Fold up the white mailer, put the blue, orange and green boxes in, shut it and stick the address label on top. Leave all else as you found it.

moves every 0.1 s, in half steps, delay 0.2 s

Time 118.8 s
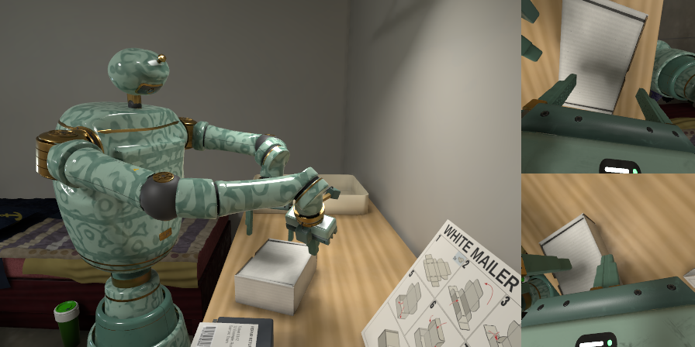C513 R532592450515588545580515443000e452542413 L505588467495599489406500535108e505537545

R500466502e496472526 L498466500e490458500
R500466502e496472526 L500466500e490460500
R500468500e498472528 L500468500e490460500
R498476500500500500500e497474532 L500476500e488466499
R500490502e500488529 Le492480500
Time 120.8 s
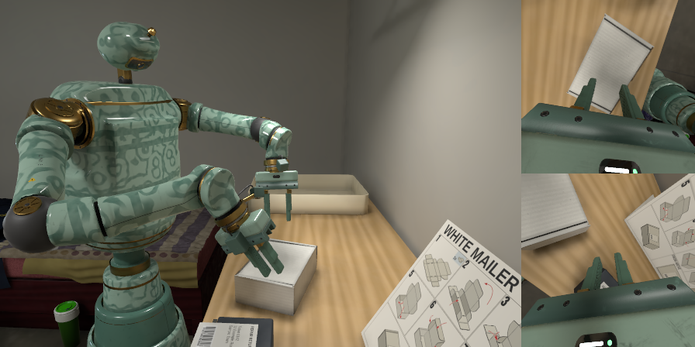C513 R500586405561579499572444459027e393547380 L512578465504595470400505503029e502527554

R412510454472486459503 L519504496484474499478
R429510470480488469500 L515502497488480497500
R442508477483490476500 L513500499490486498500
R446510476484492478500 L513502499492486498500
R446508478484492478500 L511502498492486498500
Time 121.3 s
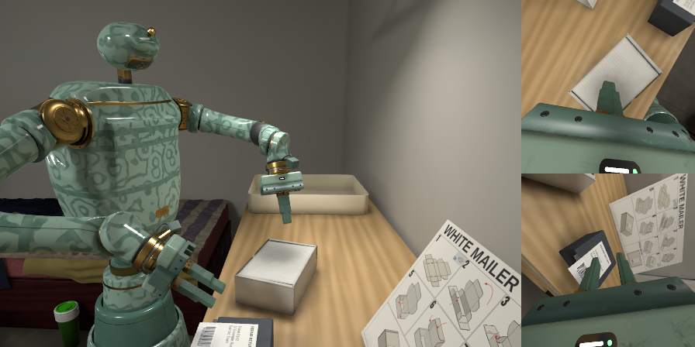C513 R474589392587548491547413488030e361538377 L518579463515589458403506477000e501531558

R463506484489494485500 L506500499494490499500
R483504492
hold
hold
hold
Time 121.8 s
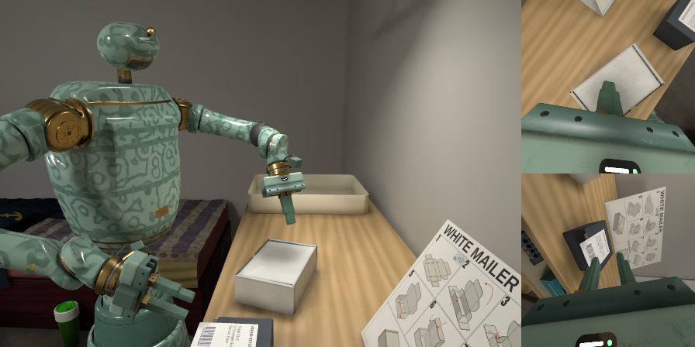C513 R466590389592538492538408496030e352538380 L519580463519588456405505469000e501532559

hold
R498514500499500487510
R492530498499498475500e444624594
R483540494498500473500
R479542491497502475500
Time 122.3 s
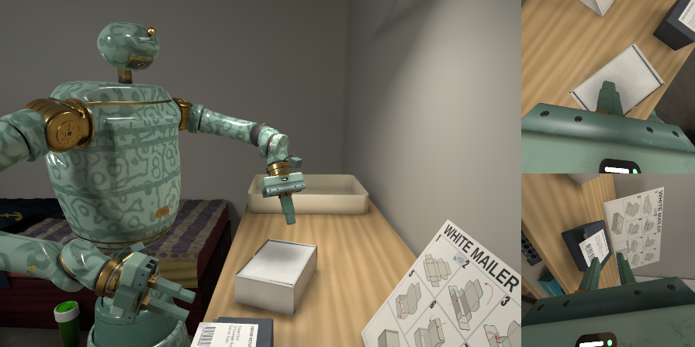C513 R466594389595529493529404497040e347551389 L519580463519588456405505469000e501532559

R493540496498500479500
R512532501500500484500
R529518500500500490500
R537508500499500496495
R531502499
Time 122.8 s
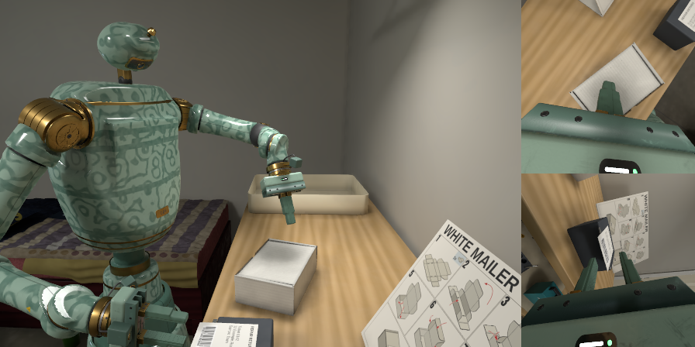C513 R465603387599513492513401499040e349578421 L519580463519588456405505469000e501532559

R520498500500500500465
hold
R502498500
hold
hold
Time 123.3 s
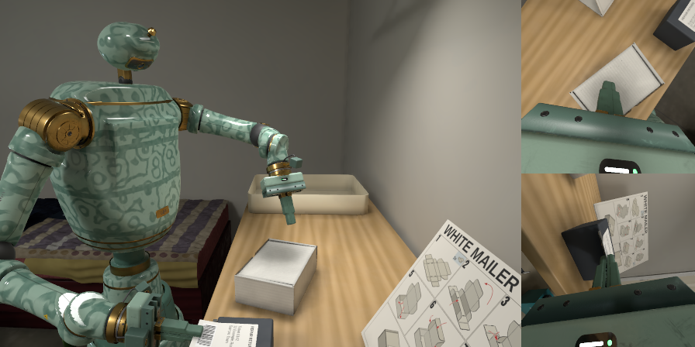C513 R471603387599512492512401499000e353579420 L519580463519588456405505470000e501532559

hold
R496480499
R492456500500502500500
R491430504501506504500
R502414517501510504500
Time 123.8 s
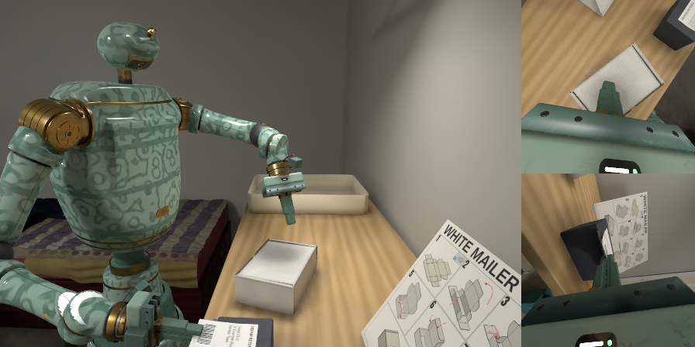C513 R471600387599512492512401499000e350577416 L519580463519588456405505469000e501532559

R530436552502516500500e522432402
R554474588502524502500e563512475
R574492621499530504500e593580543
R580496640499528504500
R572494645501522504500
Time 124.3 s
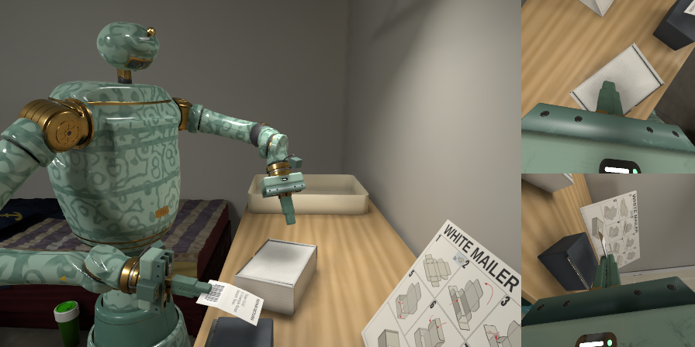C513 R479586401596515477515401496000e359571401 L519580463519588456405505469000e501532559

R561498640502516502500
R550504636500508500500e573546623
R540508634e561526606
R534514634500500500500e551516601
R527516627e543506593
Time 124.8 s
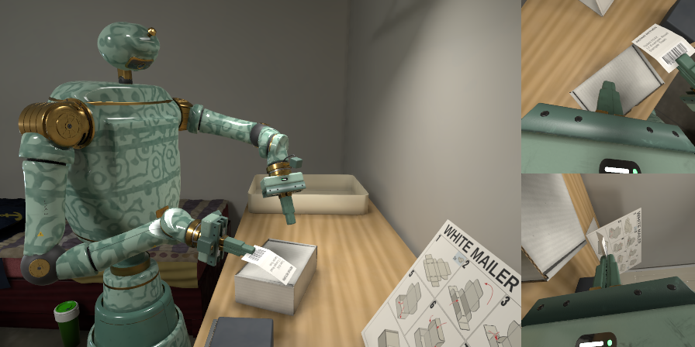C513 R497587439591517462516402493000e383589435 L519580463519588456405505469000e501532559

R516510583
hold
R498502500
hold
hold
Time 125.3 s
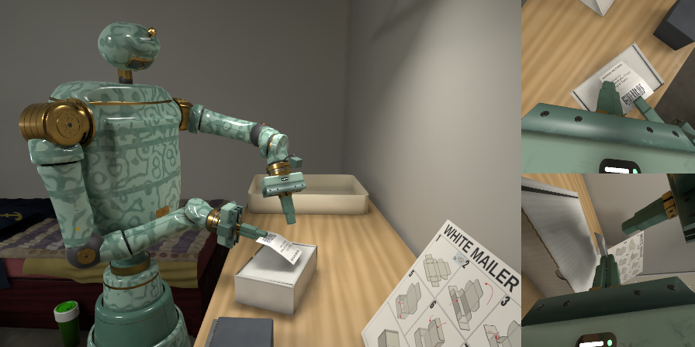C513 R502589461591517462516402493000e389590448 L519580463519588456405505469000e501532559

hold
R499524504 L504528474497500495500
R498550508500502500500 L509558449496500491500
R494550507502502502500 L513570450496500489500
R490538506 L512568464496500491500
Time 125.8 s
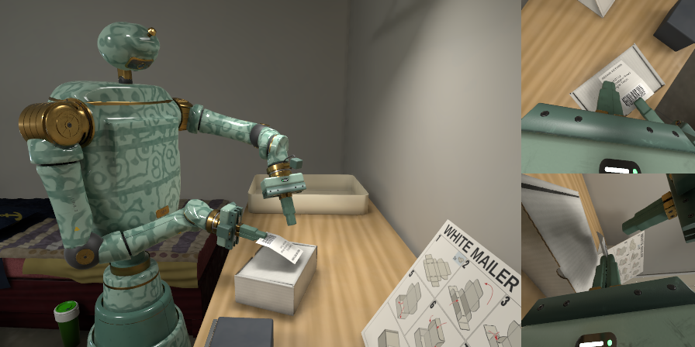C513 R502595462591517461516402493000e388590449 L520586458522586454405508469000e499536554

R491528504501500504500 L507560479495500493500
R495518503501500504500 L503550488
R498508502 L501538496
L500526500
L500512500
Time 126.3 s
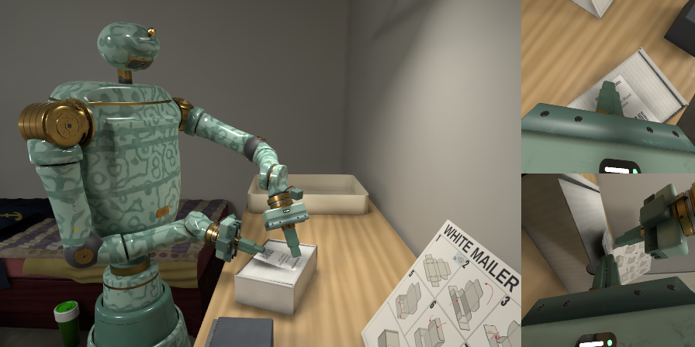C513 R500602463590520461519402492000e387590450 L522601452526584452406511469000e495545548

R500500500 L500506500
hold
hold
R498492502502500500512
R489486504502496500500
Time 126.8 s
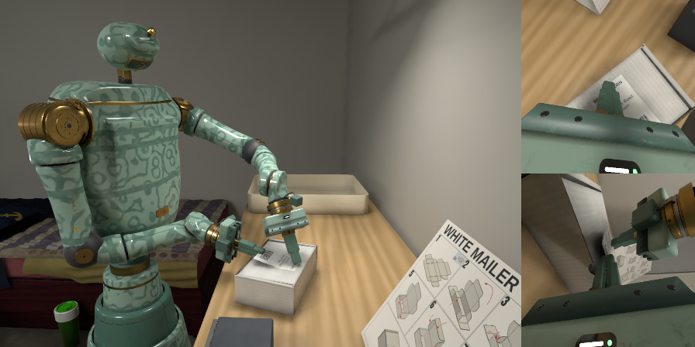C513 R500602463590520461519402492000e387590450 L522602452526584452406512469000e495545548

R464490515500476502500
R436496529501456504500
R429504535502444511500e446486384
R444514522501446515500e472476377
R476530509501466515488e498480424
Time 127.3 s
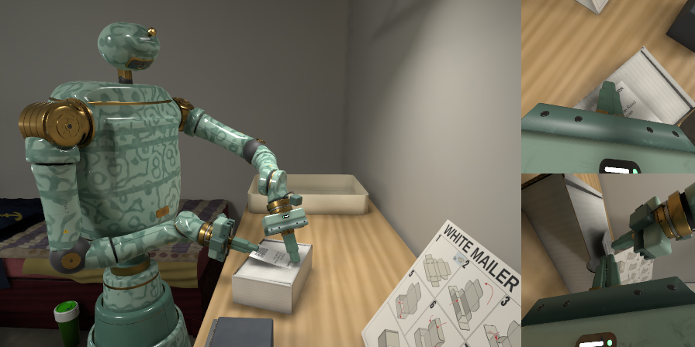C513 R492600466595524482523403495010e378589434 L522602452526584452406511469000e495545548

R500542500501488515500e510492474
R518532494500502508500e518500504 L498506502
R525532489499506506500 L489506504501500504500
R523528489498506508500 L482508506504500509500
R512526490 L474508507506502510500
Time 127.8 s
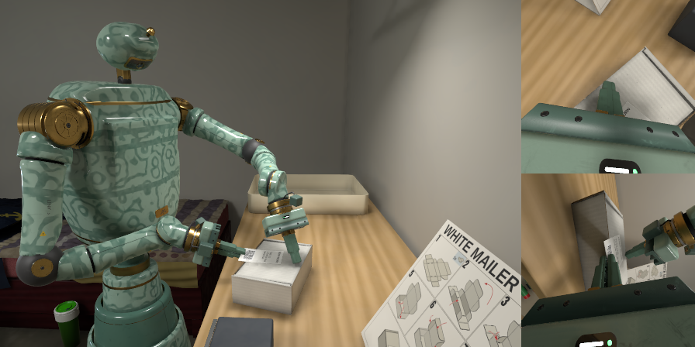C513 R489605468595530499530405499003e379587426 L521602452526584452406511469000e495545549

L463508510508502512500
L456508513507502516500
L450510514508504518500
L449510515508504518500
L447510517508504518500
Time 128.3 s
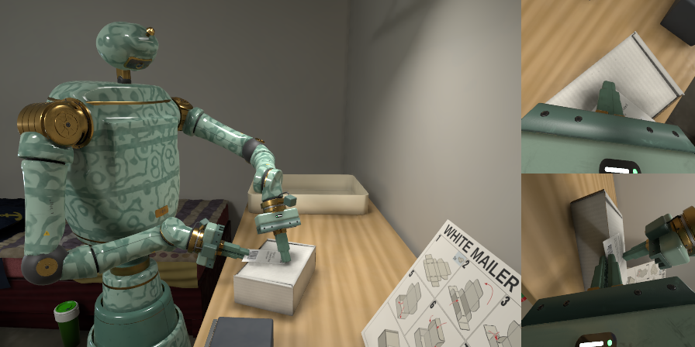C513 R490605468595530499530405499003e379587426 L513602455517588456405504470000e495545550

L447508517510504521500
L447508517510504521500
L449510515508504518500e503494505
L469510510
L487510503
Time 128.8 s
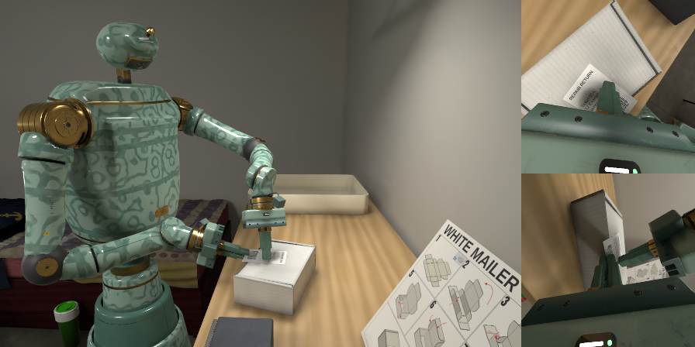C513 R490605468595530499530405498003e379587426 L500602459503592461404492473000e496544552

hold
hold
R499490487499506514510 L510468512502504502514
R495454478498512520512 L527428524500508498531
R506422471500522516500 L541412538502518492500
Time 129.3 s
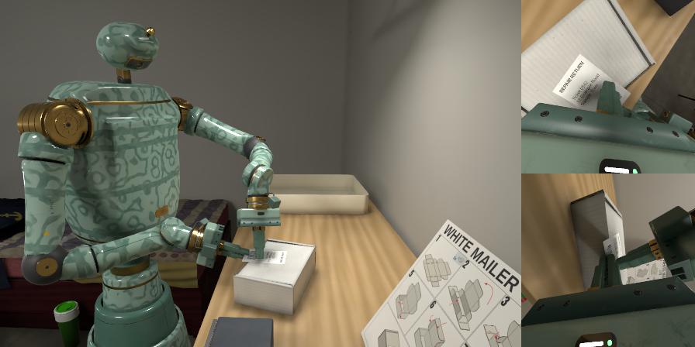C513 R489605466594533497533406498013e379587426 L498600461500593463404490475012e497543553

R517424459501528515511 L539424554502526490516
R523438442502526511500 L542438571502530490500
R525454426502522509512 L547448584503530488517
R524466409500522508500 L547456601505530489500
R524470393500520508512 L548462617505530489516
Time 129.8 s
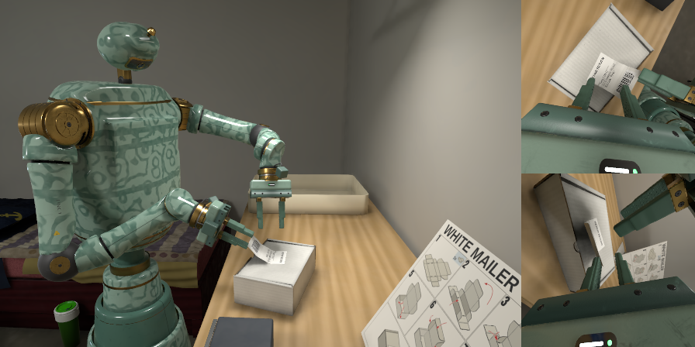C513 R494588453587544479543410488038e386588433 L510581477500593464400499497064e501531568

R521480376502520509500 L552474634504530491500
R520488371503518507500e523484450 L552484636504528491500
R512494417501512504500 L532492589501518494500
R503496470
L501500504
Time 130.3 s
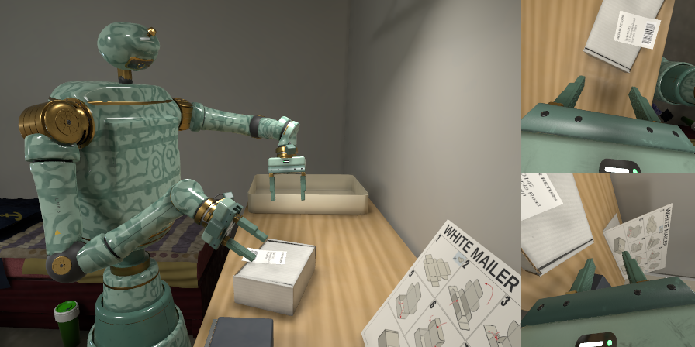C513 R499583424580550467546414480050e392585424 L522575507500594466403508521080e495526593

hold
hold
hold
R500502502
hold
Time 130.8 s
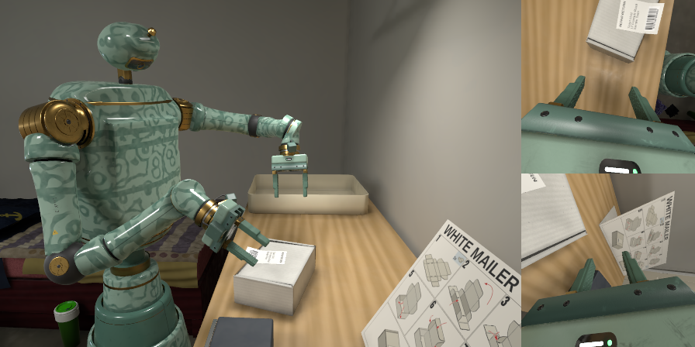C513 R499582424580550466546414480050e393585424 L523575508500594466403508522080e495526593

L500502500
hold
hold
hold
R475504540499488496497 L469516438498480508470
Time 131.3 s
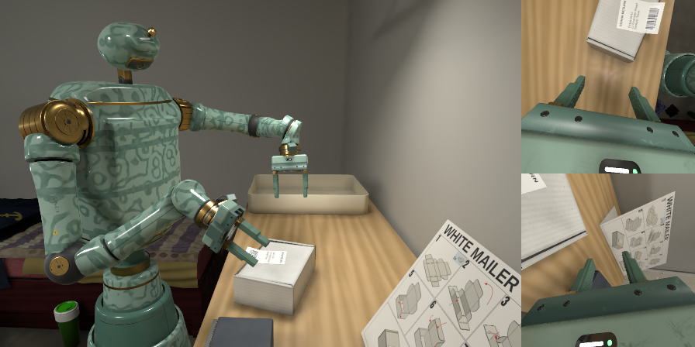C513 R499583424580550466546414480050e393586424 L523575508500594466403508522080e495526593

R454510580498474491493 L440534380496460518460
R449516591498468489500 L433544375495452521460
R457520593498468489497 L446550400493452521460
R464524597498470489500 L465558437494456519462
R471526594498472489500 L483562467495464513500
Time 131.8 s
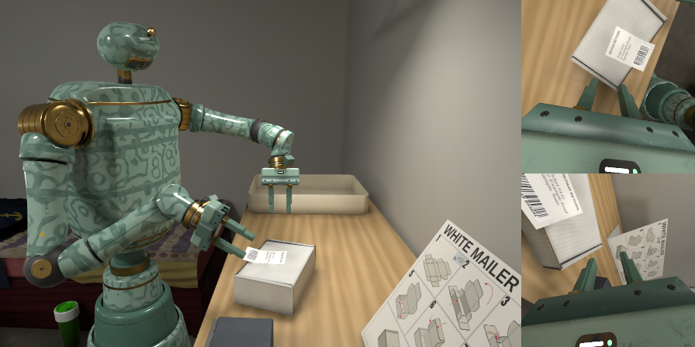C513 R490586442588544483543410491040e380586423 L510584484498593463401493489009e499532576

R480532592498476489500 L490566488496480507500
R490538590499482487496 L497564497
R500546592501484488500 L500552500
R508546586500486490500 L500534502
R505530552499492494500 L498516502
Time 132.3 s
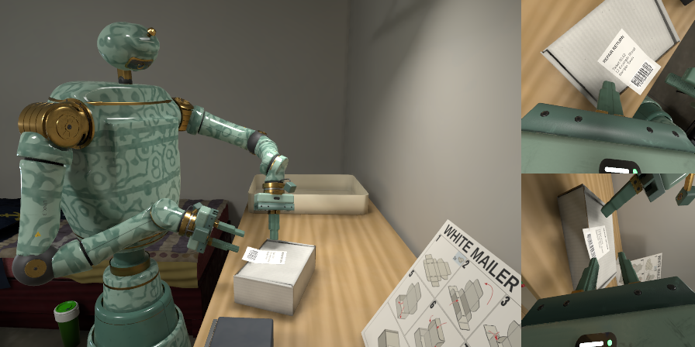C513 R486597470594533502533406500036e374587428 L508602480498592460405486473000e497542572

R500510518
L500500500
hold
hold
hold
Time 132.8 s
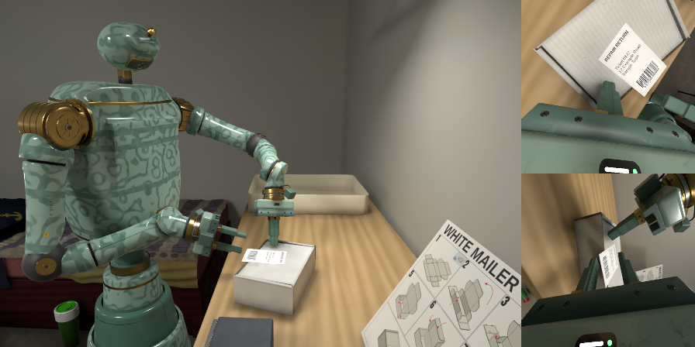C513 R487599474595531504531405501036e375588432 L508603480498592460405486474000e496543572

R501498496
R503498497
hold
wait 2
R497514487502500492500e488496489 L500504500
R497528477501502484500e477496491 L500506500
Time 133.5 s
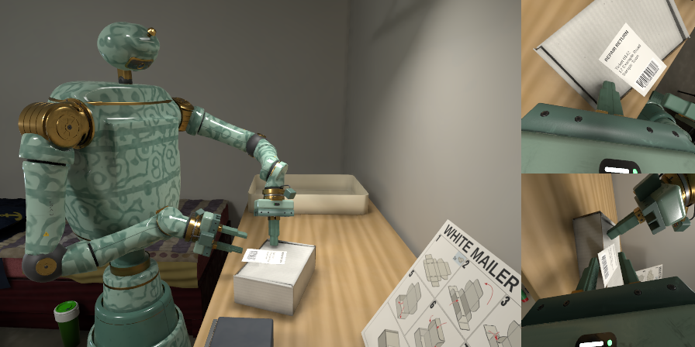C513 R487599474595531504531405501036e375588432 L508603480498592460405486474000e496543572

R508524481501500486500e489500502 L500506500
R521514490500500490496e507502508
R528506494499500494500e517502506 L500506500
R525502497
R515498497
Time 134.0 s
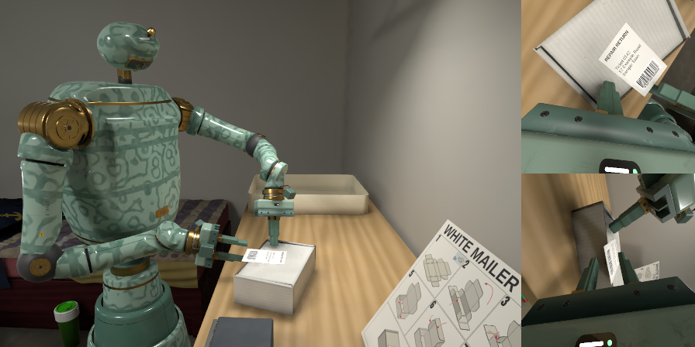C513 R490604470598521503521402500032e374588432 L508603480498592460405487474000e496543572

hold
hold
R500500500500500500468
hold
hold
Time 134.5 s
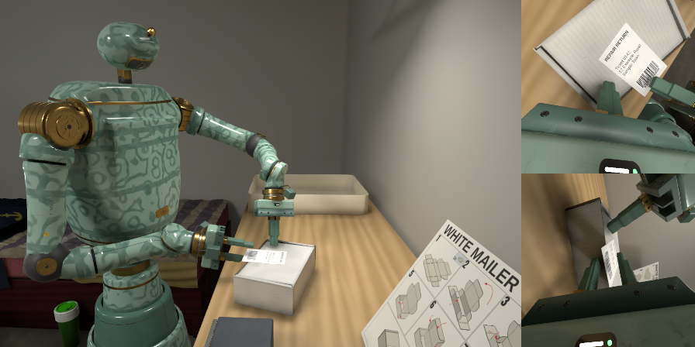C513 R492604469598521503521402500011e376588432 L508603480498592460404487474000e496543572

hold
R500502500500500502500
R500496500499500506500
R502488498498500510500
R505484497497500512500
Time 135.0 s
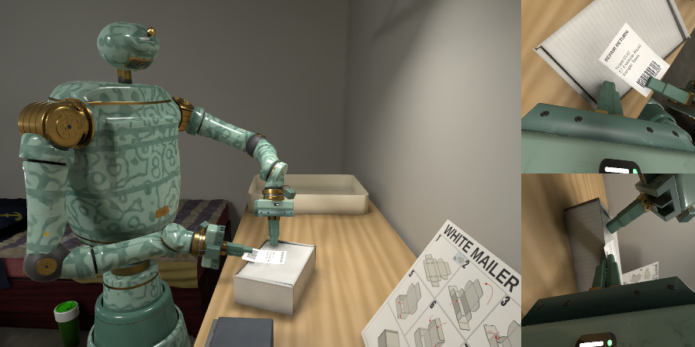C513 R492603469598522503522402500000e376588431 L508603480498592460404487474000e496543572

R507486497499500514500
R504490501499500512500
hold
hold
hold
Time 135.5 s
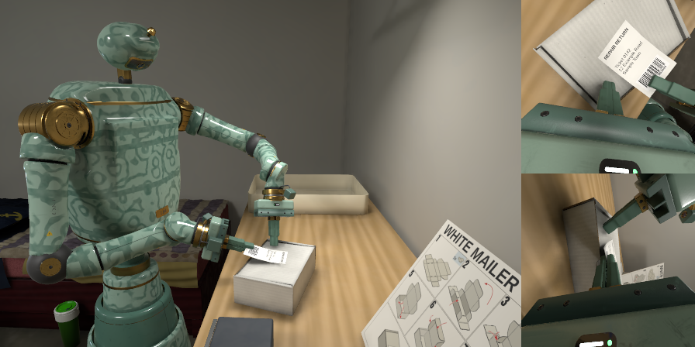C513 R493601469595531503531405500000e380588428 L508603480498592460405487474000e496543572

hold
hold
hold
R500500502
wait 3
R502490498
R504480499
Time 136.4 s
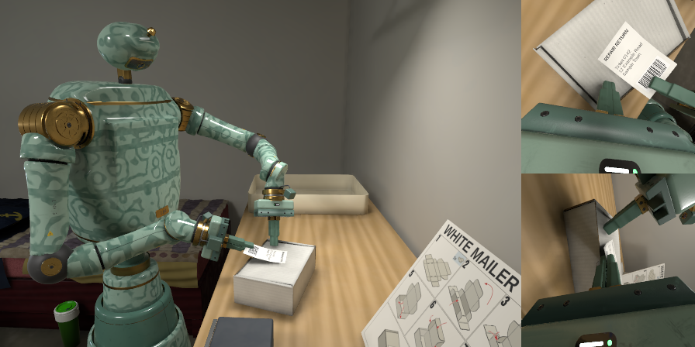C513 R493601469595531503531405500000e380588429 L508603480498592460404487474000e496543572

R506476499
R506476499
R504484499
R502494500
hold
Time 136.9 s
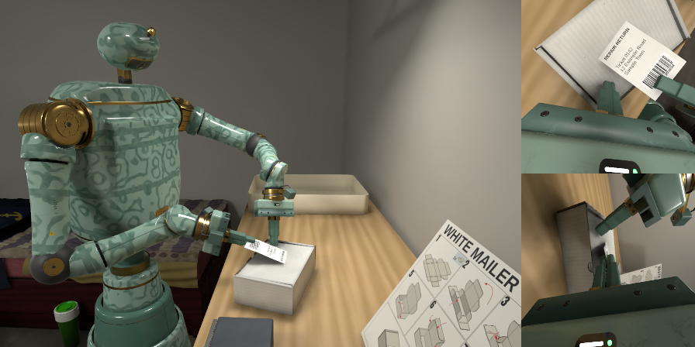C513 R494595469595531503531405500000e382587428 L508603480498592460404487474000e496543572

hold
R502484498500500498500
R507470497499500494500
R511466496500506492500
R513468495501512488500 L500500500
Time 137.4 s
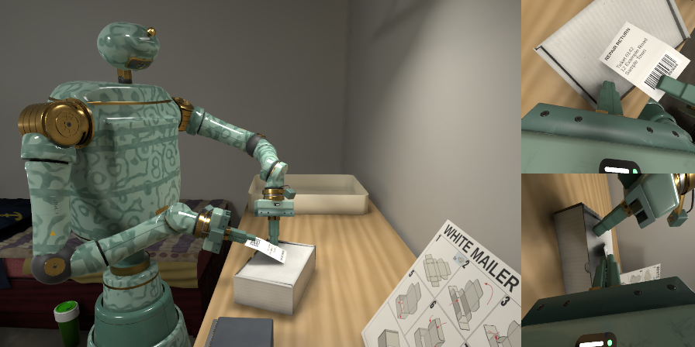C513 R495593469595530503530405500000e383587428 L508603480498592460404487474000e496543572

R517480489499518485500 L500468498500498500500
R522494484499520487500 L504432493
R524508483500520490500 L519410471497496487500
R522514482499520494500 L538408449493494476500
R513512488 L551436425492494472500
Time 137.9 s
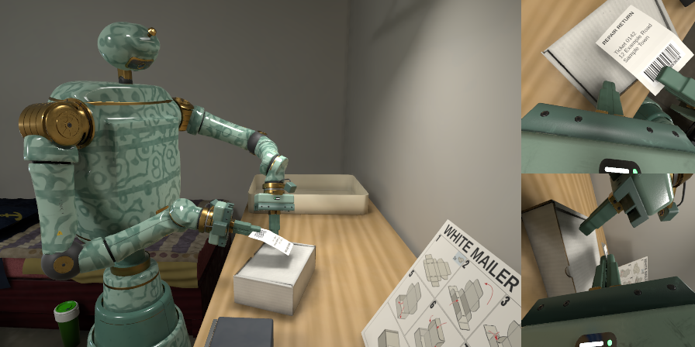C513 R500588466598520490519402498000e384589438 L509593479500592460405488472000e498537571

R503504497500504498500 L551468415494494472500
L531488443496496483500
L511496480
L500500500498500498500
hold
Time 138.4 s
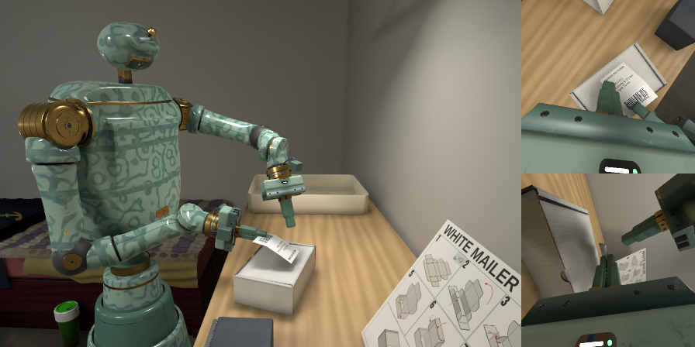C513 R502590464597517482517401496000e385590442 L520581462520587455405506468000e500534558

hold
hold
R500500500
R502512500 L501510488500500498500
R504534499500502500500 L501528466499500496500
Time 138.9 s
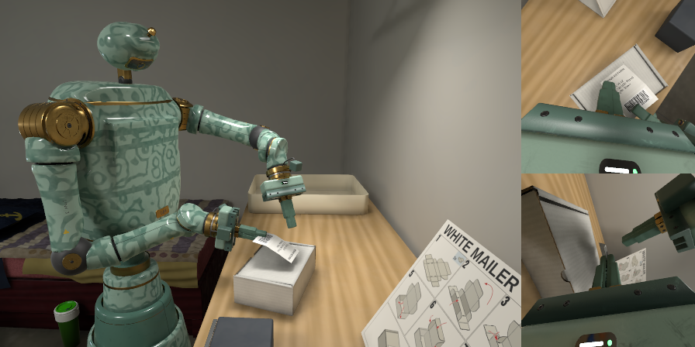C513 R502590464597517482517401496000e385590441 L520582462521587455405506468000e500534559

R502546500500502502500 L504548454497500493500
R495542503501500504500 L509562459496498491500
R491532504501500504500 L508564471495498493500
R493522503501500504500 L506554483497500495500
R496514501 L502544492
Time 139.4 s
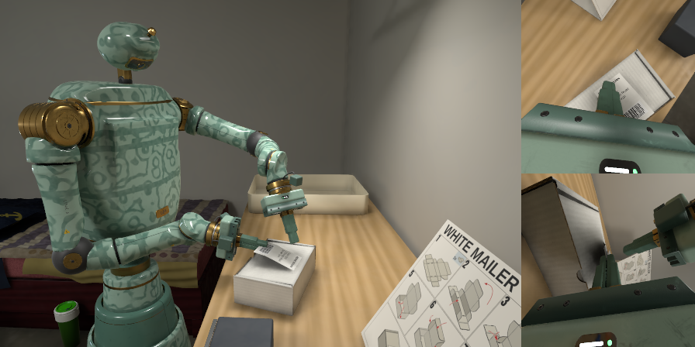C513 R502600465596519482519402496000e384590443 L522595453526585453406511467000e496542549

R498506500500500502500 L498534498
R498498500500500502513 L500522502
R498490502 L500508502
R493490503
R489494504
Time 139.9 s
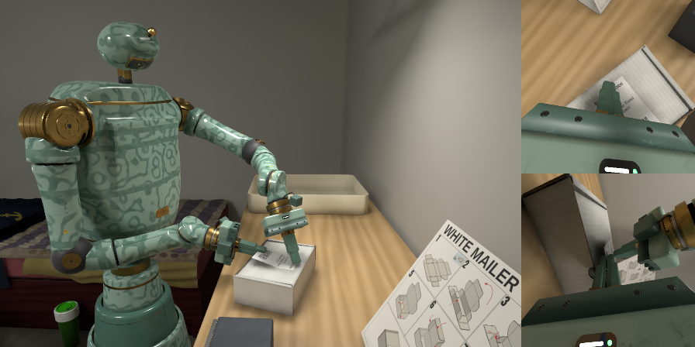C513 R501601465596521482520402496013e384590443 L522602451527584453406512468000e494546548

R472498506500492500500
R451498510500482502500e460496448
R441504509501472506500
R446512511501466513500
R466524507499472516500
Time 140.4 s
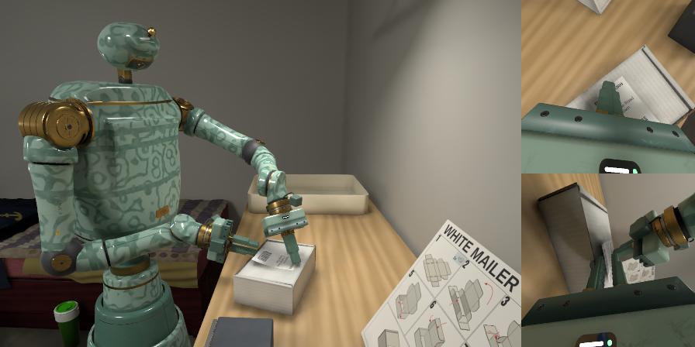C513 R493600467597523491522403498013e376589434 L522602451527584452406512467000e495546548

R489540502499486516500
R509540496499498512487
R524526491501506506500
R523512491
R511504494500504500500
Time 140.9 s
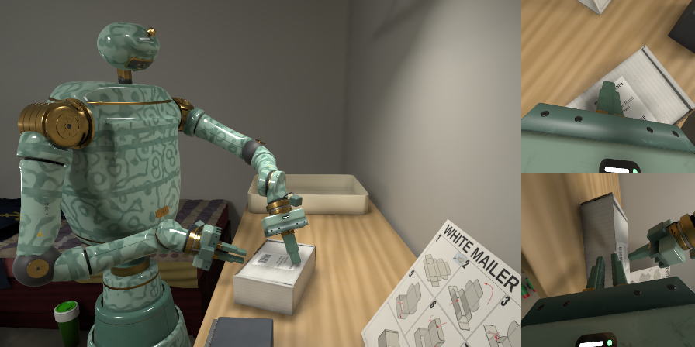C513 R489609467594534504534406501000e377587426 L522602451527584453406512467000e495546548

R502500498
hold
hold
hold
hold
R504500499 L496508501
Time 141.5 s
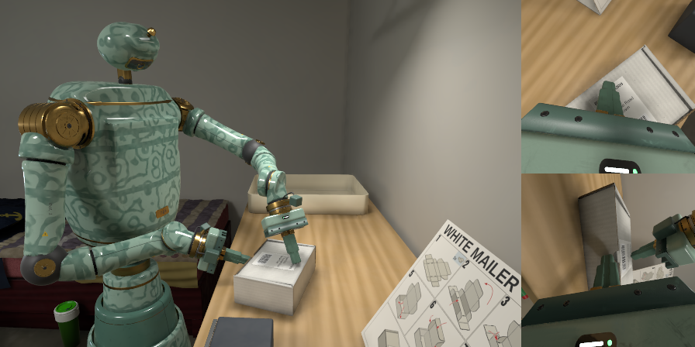C513 R491609466594534503534406500000e378587427 L522602451527584452406512467000e495546548

R507500497 L491508504502500502500
L480508508505502507500
L467510509506502511500
L459510511507502514500
L452510514507504516500
L448510515508504518500e503494505
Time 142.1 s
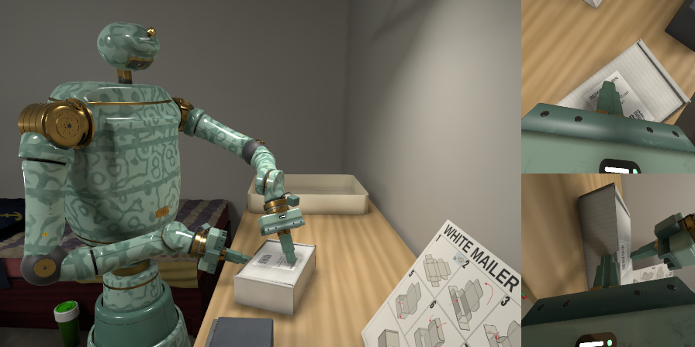C513 R491609466594534502534406500000e378587427 L517602453522586455405507468000e495546549

L445510517510504521500
L445510517510504521500
L443508516508504518500
L445508517508504518500
L452508514507502516500
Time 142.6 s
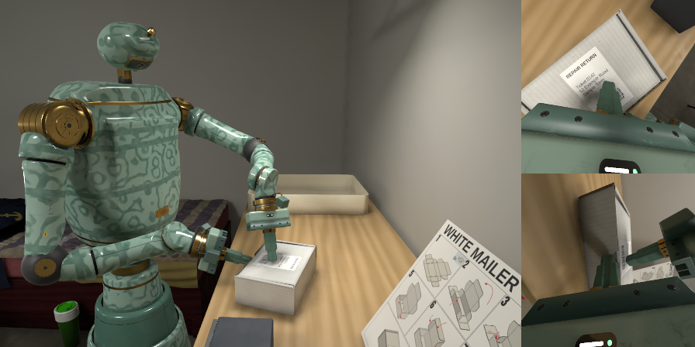C513 R491609466594534502534406500000e378587427 L502603457506592461404494472000e495545551

L463506510506502511500
L472506508
hold
L491506504
hold
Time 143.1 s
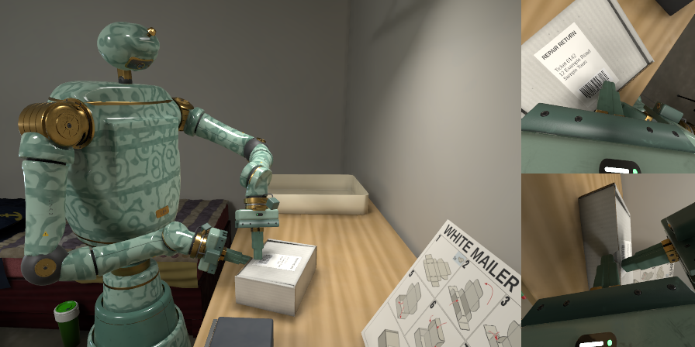C513 R491609466594534502534406500000e378587427 L496603459501593463404490472000e496545552

hold
R484460490499506504510 L510462512500504502514
R468422479500512508524 L523422524500508500531
R476408460502518511500 L535410536501516494500
R495414438500524510512 L538428551504526491516
R505428421500522510500 L544438569503530488500
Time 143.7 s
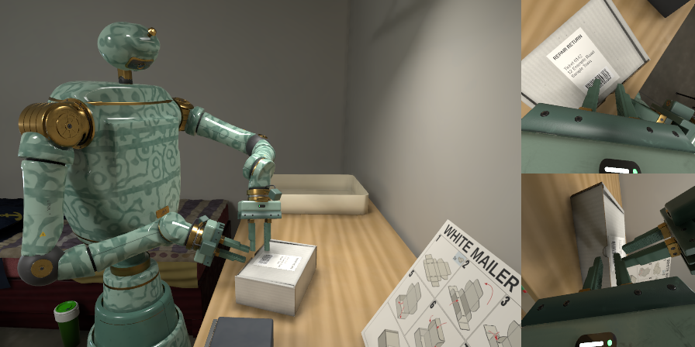C513 R487596461592539495539408497024e376587426 L500591464500593463403491479031e499538557

R505442413502518509512 L547446586503530488517
R502452398502514509500 L549452603503530488500
R501462385500514508512e511480443 L552462618503530488516
R502474371501514506500 L557472633503532488500
R502484371501514506500 L554484637504530491500
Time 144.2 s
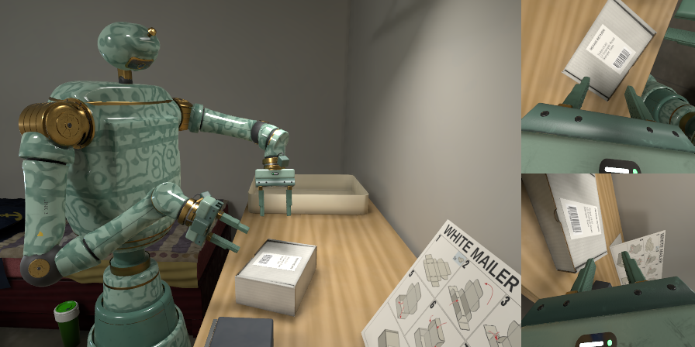C513 R488581435586547481546412489060e380584419 L514577489501594465400503506080e499529579

R500490418501510504500 L532492589503518495500
R498496471 L511496533
L501500504
hold
hold
